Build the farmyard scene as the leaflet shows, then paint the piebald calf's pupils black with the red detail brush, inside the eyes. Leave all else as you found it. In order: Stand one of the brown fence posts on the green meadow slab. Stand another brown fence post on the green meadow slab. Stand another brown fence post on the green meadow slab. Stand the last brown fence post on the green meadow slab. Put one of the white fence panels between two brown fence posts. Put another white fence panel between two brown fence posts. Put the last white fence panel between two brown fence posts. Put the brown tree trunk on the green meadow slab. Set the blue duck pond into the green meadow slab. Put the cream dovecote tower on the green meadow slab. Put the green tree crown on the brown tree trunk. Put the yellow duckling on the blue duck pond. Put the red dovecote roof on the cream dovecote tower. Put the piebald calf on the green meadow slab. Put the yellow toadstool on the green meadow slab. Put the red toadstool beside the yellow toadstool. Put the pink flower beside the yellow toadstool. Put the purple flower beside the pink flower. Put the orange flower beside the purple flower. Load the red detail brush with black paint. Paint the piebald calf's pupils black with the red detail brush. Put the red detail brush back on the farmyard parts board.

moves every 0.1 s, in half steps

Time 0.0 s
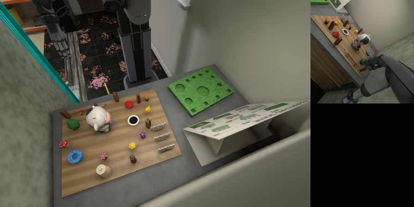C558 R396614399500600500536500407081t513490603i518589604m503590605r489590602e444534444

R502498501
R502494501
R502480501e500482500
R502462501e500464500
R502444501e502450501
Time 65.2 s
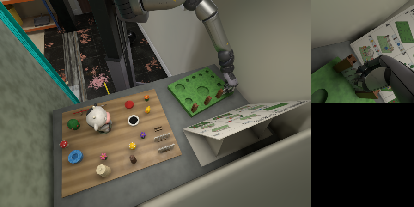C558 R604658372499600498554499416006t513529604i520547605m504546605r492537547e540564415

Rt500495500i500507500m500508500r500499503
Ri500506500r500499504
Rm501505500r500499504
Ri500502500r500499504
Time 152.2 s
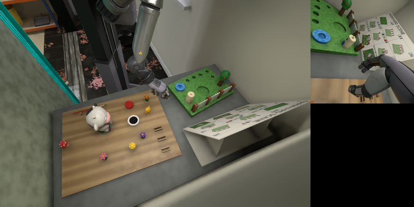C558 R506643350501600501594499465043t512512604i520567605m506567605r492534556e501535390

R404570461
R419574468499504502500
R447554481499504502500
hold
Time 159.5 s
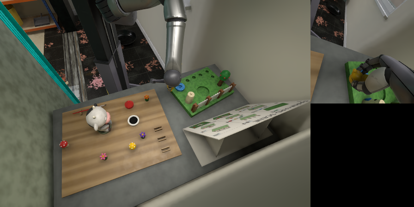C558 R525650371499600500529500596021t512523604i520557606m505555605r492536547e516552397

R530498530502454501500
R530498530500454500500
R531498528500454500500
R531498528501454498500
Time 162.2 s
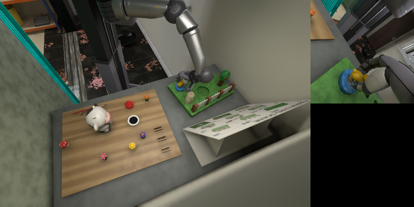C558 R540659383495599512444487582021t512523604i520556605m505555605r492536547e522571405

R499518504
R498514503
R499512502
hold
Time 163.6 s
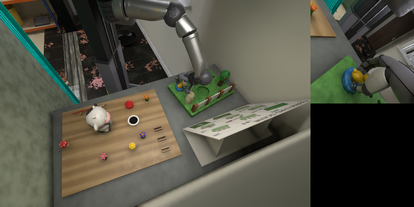C558 R540662384494599512444487582030t512518604i520561605m505560605r492536547e522575404

Rt501494500m500505500r500498506
Rt501495500r500499505
Rr500500504
hold
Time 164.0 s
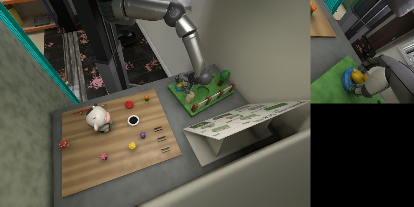C558 R540662384494599512444487582040t513513604i520565605m505565605r492534553e522575404

Rt500501500
Rt500501500
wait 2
R494456501499502502500t500492500i500509500m500509500
R488420499499506502500t500488500i500513500m500513500
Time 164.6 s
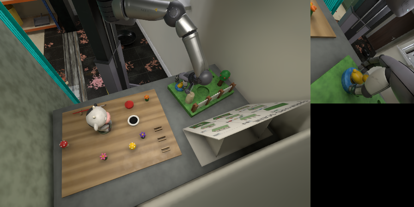C558 R540662384494599512445487582041t513512604i520566605m505566605r492534555e522573404

R475420494497520500500
R463450490496534502500
R452478484495544504500
R449488482496546505500e487464478
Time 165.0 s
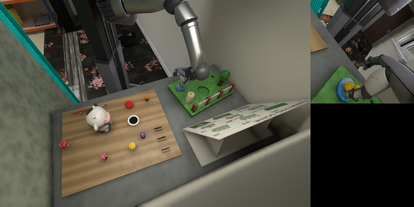C558 R535650382495599511460488591065t513501604i520578605m505578605r492534555e521562405

R447492481495546504500
R446492482495548504500
R446492482495548504500
R446492482495548504500
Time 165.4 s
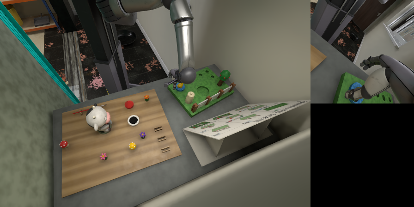C558 R526649378496599509488490599065t513501604i520578605m505578605r492534555e519556401

R446494482496546505500
R446494482496548505500
R446496482495548504500
R446496482496548502500
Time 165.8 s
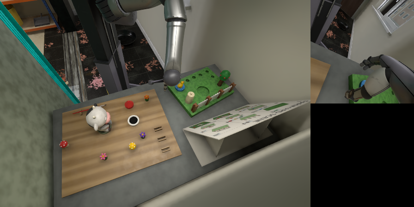C558 R516648374496600508517493598065t513501604i520578605m505578605r492534555e516552397

R446498482496546502500
R447498481496546502500
R447498481496548502500
R446498482496548502500
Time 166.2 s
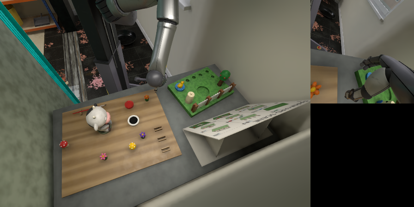C558 R507648371497600507544495590065t513501604i520578605m505578605r492534555e512550392

R446498482496548502500
R446498482496548502500
R444498481496548502500
R446500482496548502500
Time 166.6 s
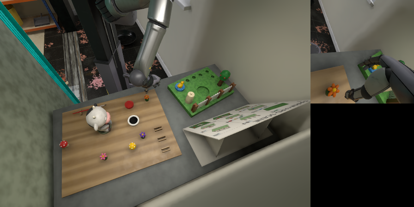C558 R498648367498600505568498573065t513501604i520578605m505578605r492534555e508548386

R446500482496546502500
R446502482496546502500
R447502481497548500500
R447504481497548500500
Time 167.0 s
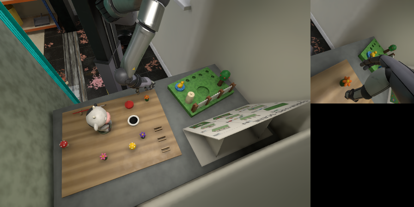C558 R488649364498600504586500550065t513501604i520578605m505578605r492534555e503548380

R447504481497548500500
R446506482497548500500
R448506483496548499500
R446508482496548499500
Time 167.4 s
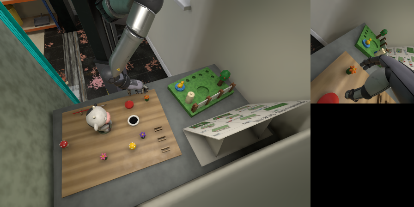C558 R479650360499600503597500523065t513501604i520578605m505578605r492534555e497549373

R447508481497546500500
R449510482497546500500
R453522483497542500500
R460532487497536500500e456520462
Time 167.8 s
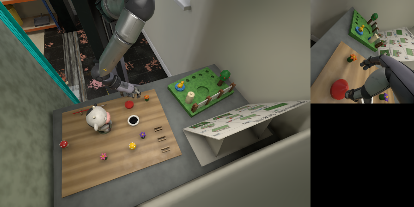C558 R470652356500600501600500495065t513501604i520578605m505578605r492534555e490551367

R473528493499524502500
hold
R497504500
hold
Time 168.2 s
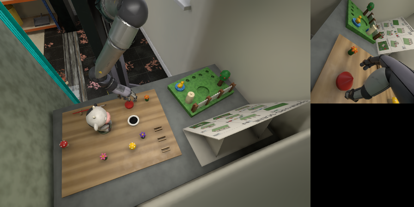C558 R466656355500600501599500485065t513501604i520578605m505578605r492534555e486553364

hold
hold
hold
R502500501
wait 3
R503522502498500499500
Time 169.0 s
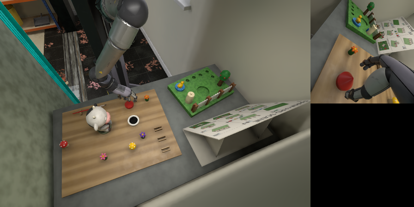C558 R467656355500600501599501485065t513501604i520578605m505578605r492534555e486553364

R503544502
R502558501498500499500
R499558502
R500546503
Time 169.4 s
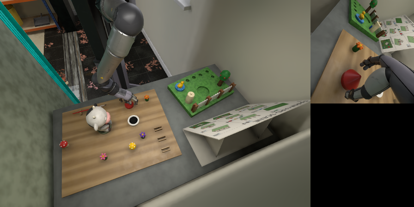C558 R467665355500600500599500485065t513501604i520578605m505578605r492534555e482559360

R500534503
hold
hold
hold
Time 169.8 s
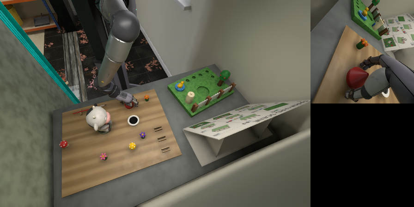C558 R467669355500600500599500485065t513501604i520578605m505578605r492534555e479562358

Rt500505500i500496500m500496500
Rt500506500m500495500
Rt500506500i500496500m500495500
Rt500505500i500495500m500495500
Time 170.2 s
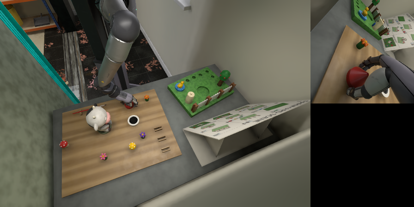C558 R467669355500600500599500485054t513506604i520574605m505573605r492534555e479562358

Rt500505500m500495500
Rt500505500i500495500m500495500
R500500503t500505500i500495500m500495500
Ri500495500m500495500
Rt500499500i500498500m500501500
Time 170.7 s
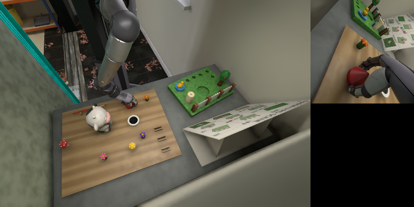C558 R467669355500600500599500485045t513510604i520568605m505568605r492534555e479562358

Rt500505500m500498500
Rt500511499i500496499m500496499r500500498
Rt501516498i499494499m500493498
R502498501t501514498r500500498
R502490501t501515498i499492500m500492499r500500498
R502478501r500500498
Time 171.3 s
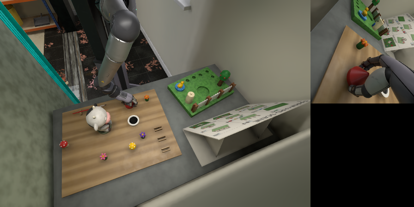C558 R467669355500600500599500485042t513512604i520567605m505567605r492534552e479561358

R500456503r500500498
R500440503r500500498
R502450501
R502472501t502515498r500500498
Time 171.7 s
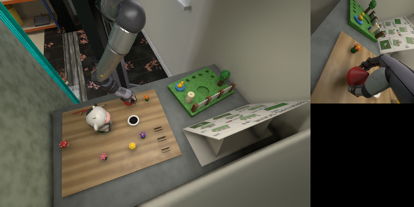C558 R467660355500600500599500485042t513512604i520566606m505566605r492534550e484556362

hold
hold
Rt501515498r500501498
hold
R512478504500502500500
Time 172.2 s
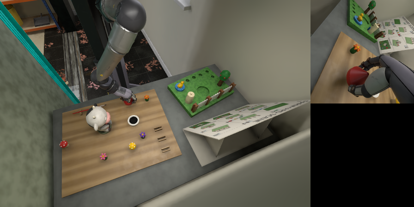C558 R467660355500600500599500485042t513512605i520566606m505566605r492535547e484556362

R535444503500504500500
R564418505500506500500
R588412508500508500500
R606420509500510500500
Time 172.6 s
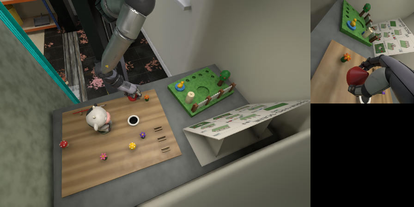C558 R476649356500600500598500482042t513512605i520566606m505566605r492535547e493545372

R613428509500512500500e543418607
R620442509500512500500
R627460510500512500500
R632478511500512500500
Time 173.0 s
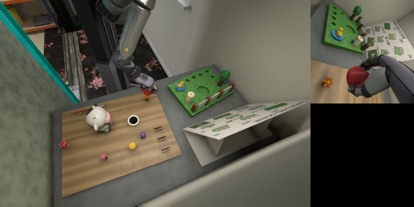C558 R497638357500600500597500475042t513512605i520566606m505566605r492535547e500533390

R637490510500512500500
R637496510498512499500
R636498511498512499500
R636498511498512499500
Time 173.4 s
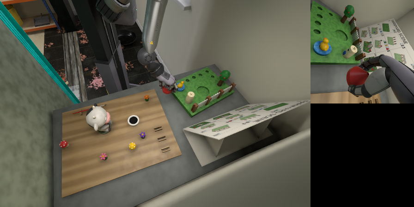C558 R521637358499600500595501468042t513512605i520566606m505566605r492535547e505532402

R636498511501510498500
R632504511501510498500e524520528
R623514509500510500500
R593518509498508499500
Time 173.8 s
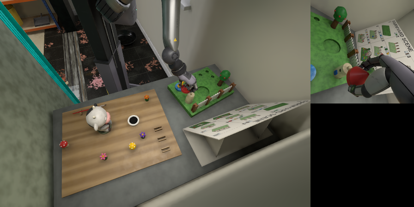C558 R544639359499600501592501462042t513512605i520566606m505566605r492535547e510535407

R554512508t500515498i500493499r500501500
hold
R503498502
hold
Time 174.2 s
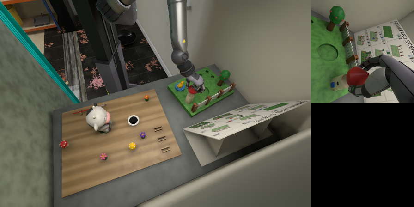C558 R551640360500600500592500460042t513512605i520566606m505566605r492536547e512537408

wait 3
R498498503
hold
R498498503
hold
hold
R498512503500500503500
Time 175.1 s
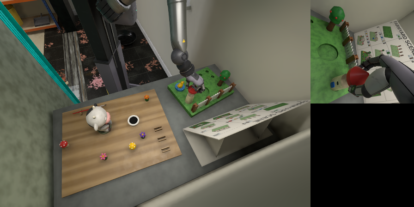C558 R551640359500600500592500460042t513512605i520566606m505566605r492536547e512537408

R496526502
R498532503
R499526502
R499522502
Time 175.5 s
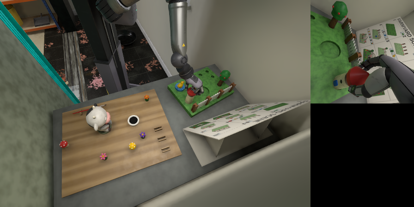C558 R551645360499600500592501460042t513512605i520566606m505566605r492536547e514541407

R498518503
R498516503
R499514502
hold
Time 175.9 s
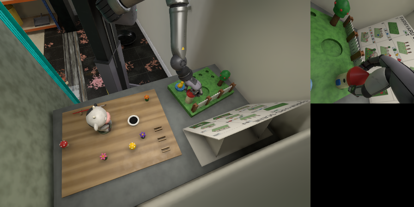C558 R550649360499600500592501460042t513512605i520566606m505566605r492536547e515544407

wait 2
Rt501512499i499495500m500495499
Rt500504500i500498500m500498500
Rt500499500i500501500m500501500
Rt500498500i500502500m500502500
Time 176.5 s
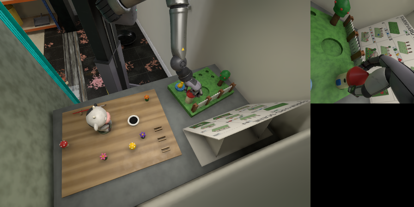C558 R550649360499600500592501460044t513510605i520567606m505567605r492536547e515544407

Rt500497500i500503500m500503500
Rt500496500i500504500m500504500
Rt500492500i500509500m500509500r500499504
Rr500498505
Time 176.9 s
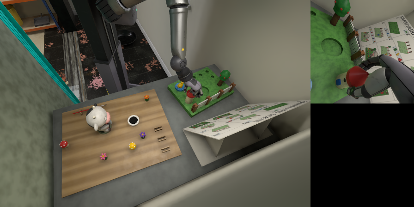C558 R550649359499600500592501460055t513506605i521573606m505573606r492536548e515544407

Rr500498506
Rr500499504
Rr500500503
hold
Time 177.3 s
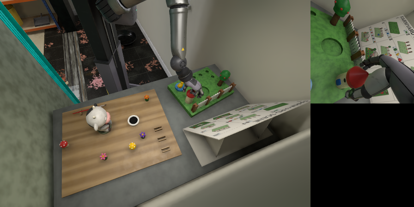C558 R550649359499600500592501460064t513501605i520577606m505577605r492534554e515544407

Rr500500501
Ri499500500
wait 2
R498454503
R494412501500502500500t500495500i500505500m500505500
R478402496500514500500t500488499i500512499m500512500e450418513
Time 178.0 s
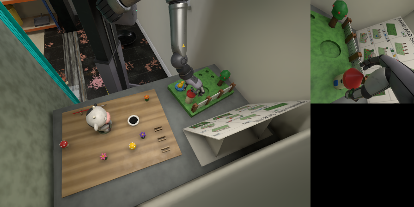C558 R550646359499600500592501460064t513501605i520578606m505578605r492534555e512539407

R458422489500528500500
R443448483499540502500
R438460479500544500500
R434466478500546500500
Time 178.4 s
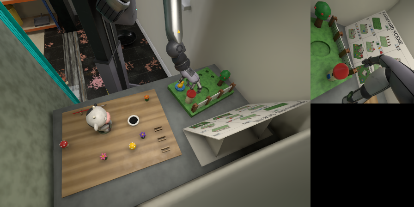C558 R542632357499600500581501442081t513490603i520589604m505589605r492534555e506529411

R432466477500546500500
R431466479499546502500
R433466480499546502500
R433468480499546502500
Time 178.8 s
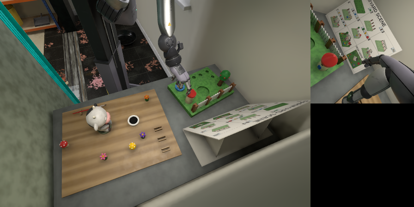C558 R530626352499600501562501422081t513490603i520589604m505589605r492534555e502524414

R432470477500546500500
R432472477500548500500
R429476478500548500500
R429482478499546502500
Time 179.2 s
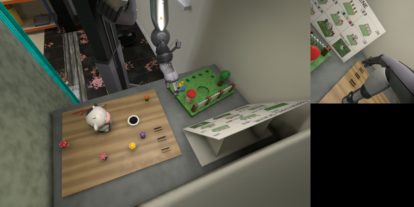C558 R518621348499600501537501407081t513490603i520589604m505589605r492534555e497520415

R428486476499546502500
R428490476499546502500
R426494475498546499500
R426496475498546499500
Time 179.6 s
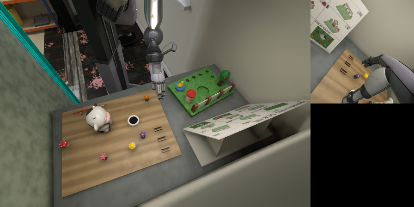C558 R505620344500600501510501401081t513490603i520589604m505589605r492534555e496519414

R423498476499546502500
R425498477499546502500
R425498477499546502500
R426498475500546500500
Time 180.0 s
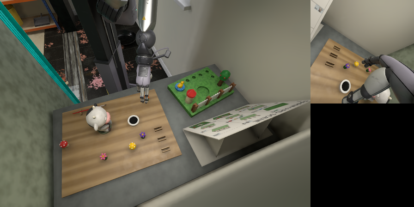C558 R492620339500600501482501402081t513490603i520589604m505589605r492534555e496520411

R426498475500546500500
R425500474500546500500
R423500476499548502500
R425498477499548502500e490506460
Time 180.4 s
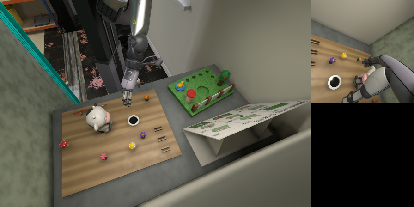C558 R481620335500600501459501409081t513490603i520589604m505589605r492534555e495520405

R426498475499546502500
R426498475499546502500
R425498474499546502500
R425498477500546500500
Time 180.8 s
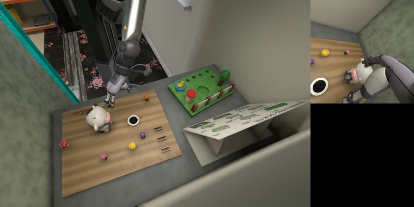C558 R466620330500600501432500427081t513490603i520589604m505589605r492534555e492521398

R425498477500546500500
R426498475500546500500
R425498474499546502500
R425498474499546502500
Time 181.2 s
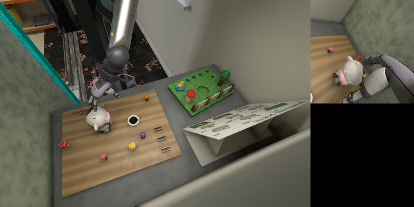C558 R454620326500600501416501446081t513490603i520589604m505589605r492534555e488523389

R426502475499546502500
R434514478500542500500
R443526483500536500500
R463524490
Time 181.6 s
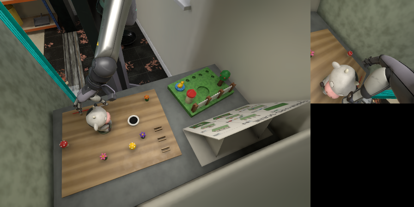C558 R441622321501600501404501472081t513490603i520589604m505589605r492534555e483527380

R482514497499510502500
hold
hold
hold
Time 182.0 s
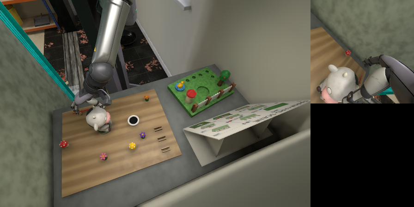C558 R438624320500600501403500477081t513490603i520589604m505589605r492534555e483529378

hold
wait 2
R503498502
hold
hold
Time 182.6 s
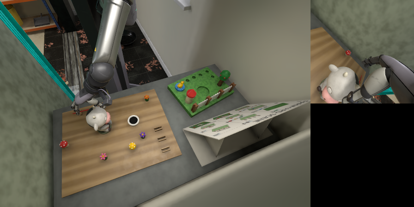C558 R439624320500600501403500477081t513490603i520589604m505589605r492534555e483529378

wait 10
Ri500501500
Rt500496499i500506498m500503499r500500503
Rt499488494i499513493m499510495r499504520
Rt499484490i498515490m499513492r497532540
Rt499484488i498515489m498517487r496564532
